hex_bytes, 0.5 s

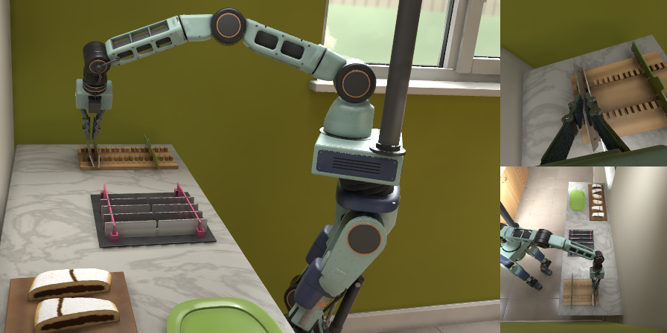R -426 480 1760, -17 85 50, 96 1 30, 7. Camera 567, 2 30 95, 100 -8 0

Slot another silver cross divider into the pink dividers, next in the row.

7E58A181181181D7E5F00
